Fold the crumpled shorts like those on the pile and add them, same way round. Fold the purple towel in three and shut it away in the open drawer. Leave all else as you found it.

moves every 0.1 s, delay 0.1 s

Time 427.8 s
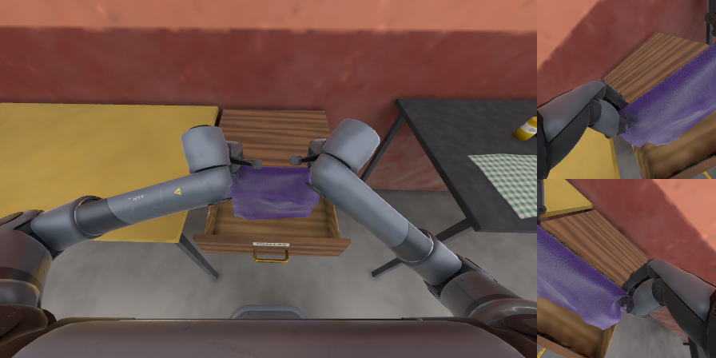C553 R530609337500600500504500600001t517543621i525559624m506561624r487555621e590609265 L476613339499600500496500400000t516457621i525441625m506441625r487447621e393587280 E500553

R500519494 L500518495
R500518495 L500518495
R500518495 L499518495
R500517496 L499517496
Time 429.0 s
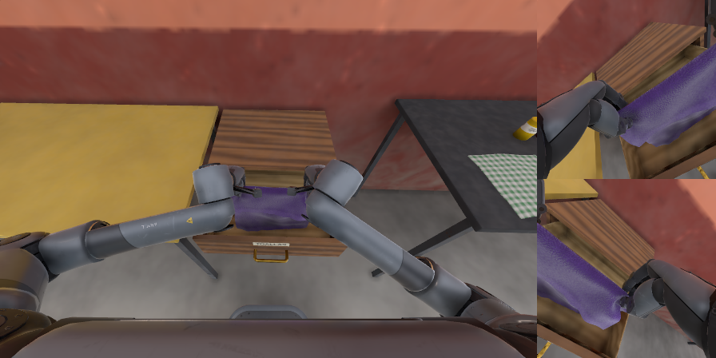C553 R530629334500600500504500600001t517543621i525559624m506561624r487555621e593611253 L476633336500600500496500400000t516457621i525441625m506441625r487447621e392592273 E500553

R500507507 L500507507
R500507507 L500507508
R500507508 L501507508
R500507509 L500507509
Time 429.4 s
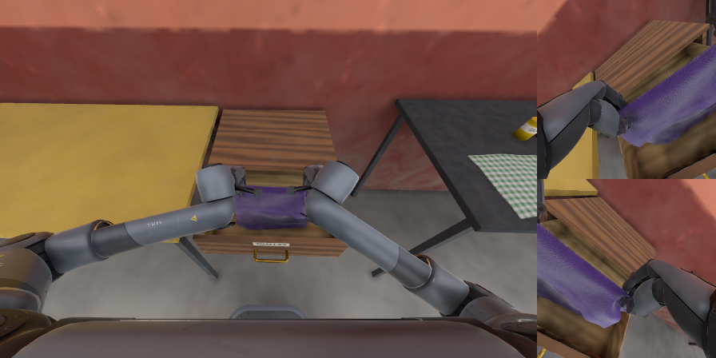C553 R530633337500600500504500600001t517543621i525559624m506561624r487555621e593611254 L476636339500600500496500400000t516457621i525441625m506441625r487447621e393593273 E500553

R501507509 L500507509e503499505
R500507510 L500507510
R500506512 L500506512
R500506512 L501506512
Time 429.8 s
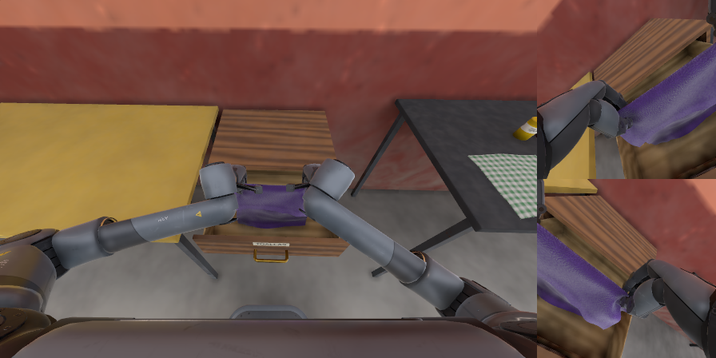C553 R530636341500600500504500600001t517543621i525559624m506561624r487555621e592611256 L476640343500600500496500400000t516457621i525441625m506441625r487447621e394593275 E500553

R501507513 L501507513
R501508512 L500508513
R500507512 L500507512
R500508512501500500500 L500508511
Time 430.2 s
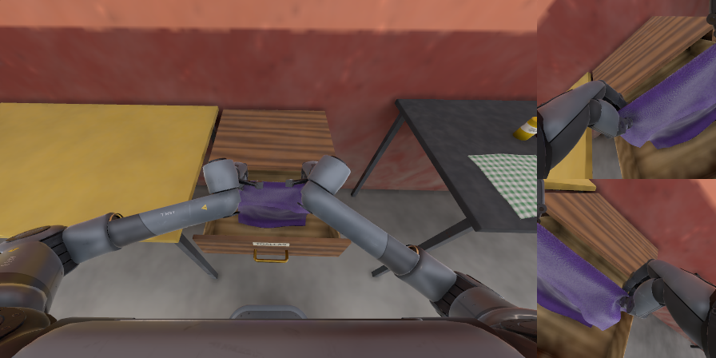C553 R531639347500600500504500600001t517543621i525559624m506561624r487555621e591611258 L476643349500600500496500400000t516457621i525441625m506441625r487447621e396594277 E500553

R501509511502500500500 L500508511501499500500
R501509511 L500509512
R500509511 L501509511502500500500
R500510511501500500500 L500510511
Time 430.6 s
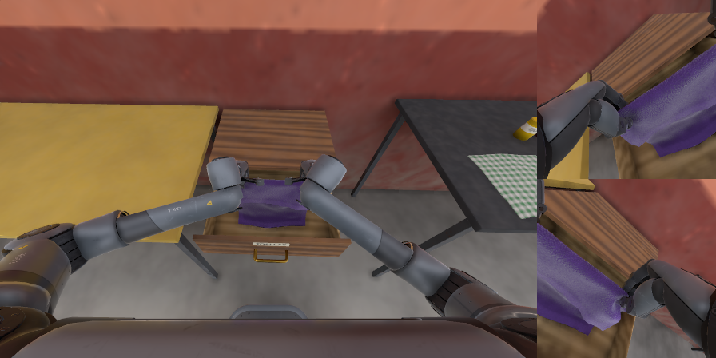C553 R531642352500600501504499600001t517543621i525559624m506561624r487555621e589611260 L476646354500600501497501400000t516457621i525441625m506441625r487447621e399595279 E500553

R500510511502499500500 L500510512
R500510511 L500510512501500500500
R501510512501500500500 L500510511502500500500
R501510511 L501510510e504500504
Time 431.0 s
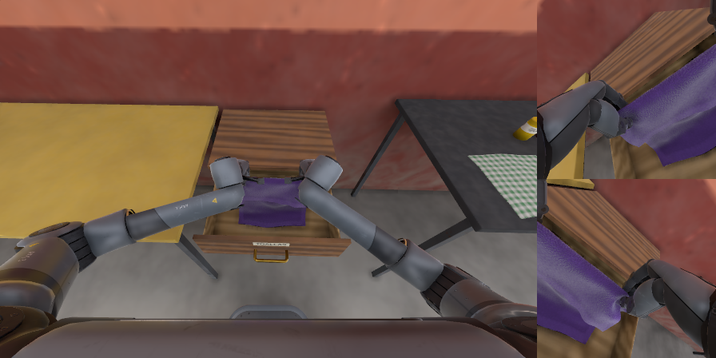C553 R531647357500600503503497600001t517543621i525559624m506561624r487555621e588612262 L476651359500600502496502400000t516457621i525441625m506441625r487447621e401596280 E500553

R501509509502500500500 L501509509
R500508508 L500508509
R500508507 L500508508501500499500
R500507507 L500507507
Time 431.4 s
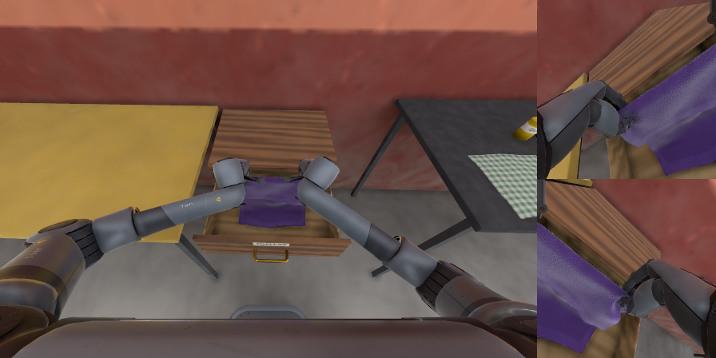C553 R531651361501600504503496600001t517543621i525559624m506561624r487555621e586612264 L477655363500600503496503400000t516457621i525441625m506441625r487447621e404597282 E500553

R500507506501500500500 L500507505501499500500
R500505505 L500505505
R500504504 L500504504501500500500
L500502502
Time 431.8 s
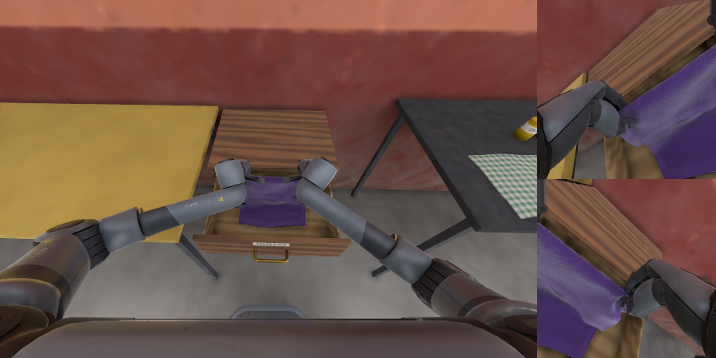C553 R531654364500600505503495600001t517543621i525559624m506561624r487555621e585612265 L477658366500600505497505400000t516457621i525441625m506441625r487447621e406598282 E500553

R500500500
hold
hold
hold
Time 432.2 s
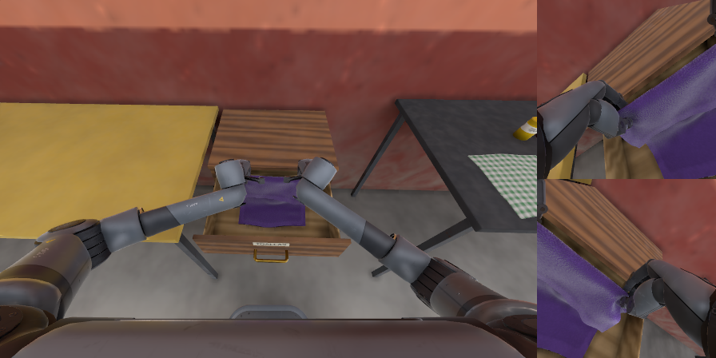C553 R531655365500600505503495600001t517543621i525559624m506561624r487555621e585612265 L477659367500600505496505400000t516457621i525441625m506441625r487447621e406598282 E500553

hold
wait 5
R500501502 L500501502
R500502504501500500500 L500502504501500500500
R500503506 L500504506
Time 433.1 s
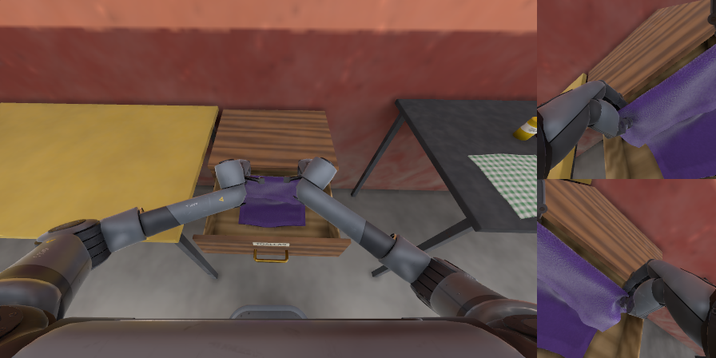C553 R531655365500600505503495600001t517543621i525559624m506561624r487555621e584612265 L477659367500600505496505400000t516457621i525441625m506441625r487447621e406598282 E500553

R500505507502500500500 L500505507501500500500
R501506508 L500505508502500500500
R501506509502500500500 L500506509502500500500
R501507510503500500500 L501507510502500500500
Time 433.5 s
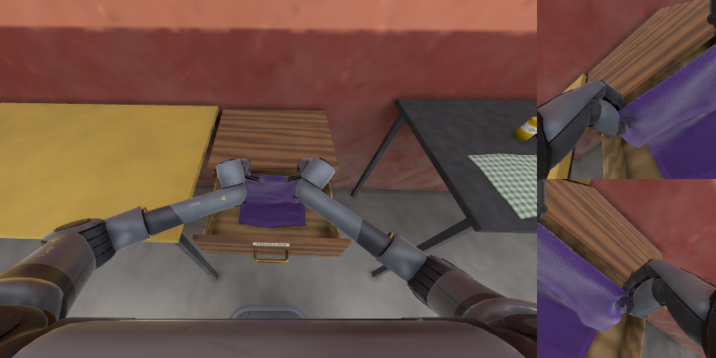C553 R531657368501600507503493600001t517543621i525559624m506561624r487555621e583612266 L477661370500600507496507400000t516457621i525441625m506441625r487447621e408599283 E500553

R500508510503500500500e498498505 L501508510503500500500
R500508510503500500500 L500508509503500500500
R500508509 L500509508502500500500
R500509507502500500500 L500508508502499500500
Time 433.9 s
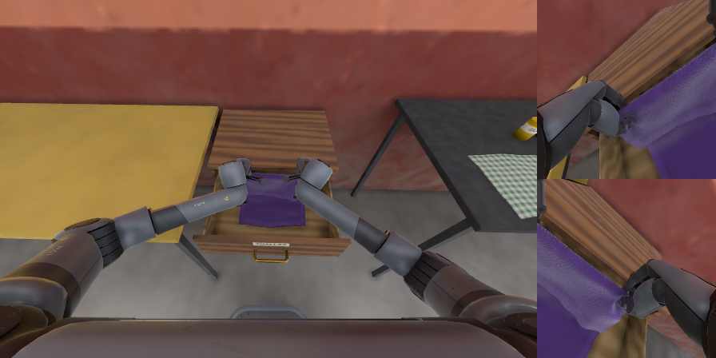C553 R531660373501599511504489599001t517543621i525559624m506561624r487555621e582612268 L477664374500599511496511401000t516457621i525441625m506441625r487447621e411600284 E500553

R500508506503500500500 L500508507503499499500
R501508505503500500500 L500508505503500499500
R500508504503500501500 L499509504503500500500
R500509502503500501500 L500509503503500500500
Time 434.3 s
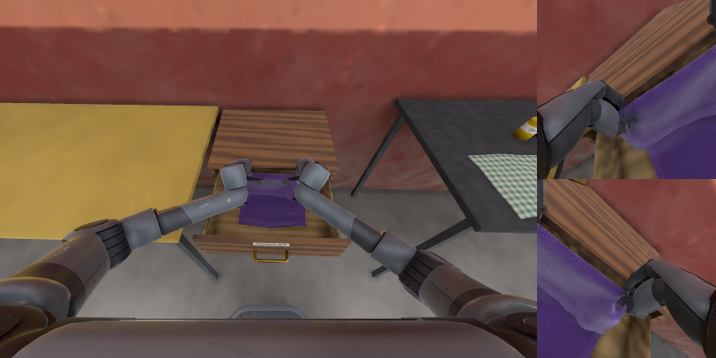C553 R532664376501599514504486599001t517543621i525560624m506561624r487555621e580612269 L477668377500599514497514401000t516457621i525441625m506441625r487447621e414602284 E500553

R500509501503500500500 L500509501502500500500
R500509500 L500509500502500500500
R500509500501500500500 L500509500
R501510500501500500500 L500510499501500500500e502502500
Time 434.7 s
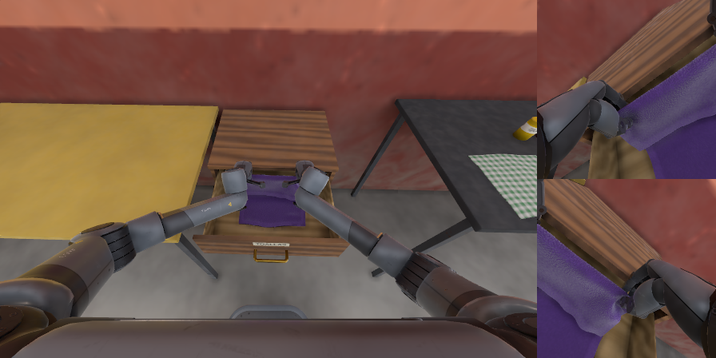C553 R531668376500598518504482598001t517543621i525560624m506561624r487555621e578613268 L477672378500598517497517402000t516456621i525441625m506441625r487447621e416604283 E500553

R500510499502500500500 L500510499502500500500e502502500
R500509499 L499509500e503503498
R500508499501500500500 L500508499
R500508499501500500500 L500508499501500500500
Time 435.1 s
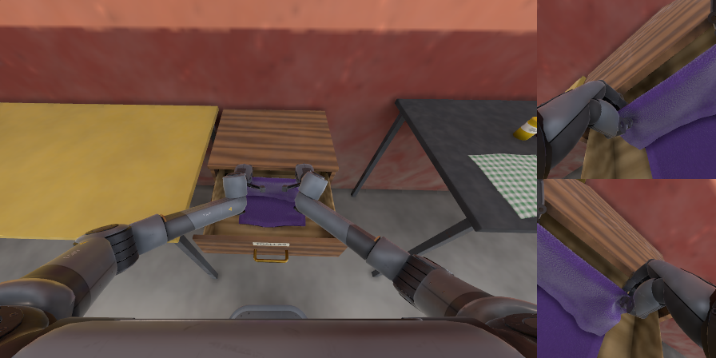C553 R532672376501598520504480598001t517543621i525560624m506561624r487555621e577614267 L477676378500598519496519402000t516456621i525441625m506441625r487447621e417605282 E500553

R500508499 L500507499
R500506497 L500505497
R500505494499500500500 L500504495499500500500
R500504491 L500503492498500500500
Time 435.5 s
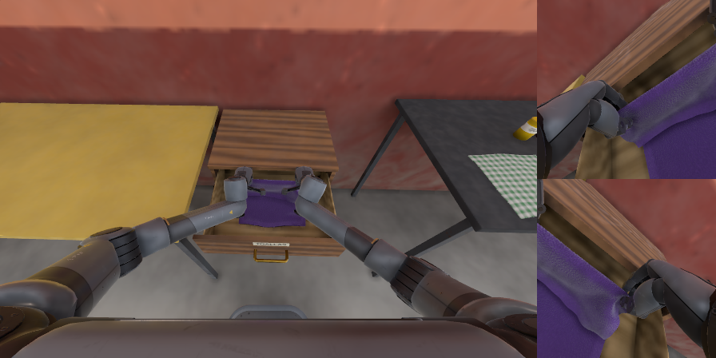C553 R532675376501598520504480598001t517543621i525560624m506561624r487555621e576615266 L477679377500598520496520402000t516456621i525441625m506441625r487447621e418606281 E500553

R500503490498500500500 L499503490498500500500
R499503488 L499504489
R499504487498500500500 L500504488498500500500
R500505487 L499503488
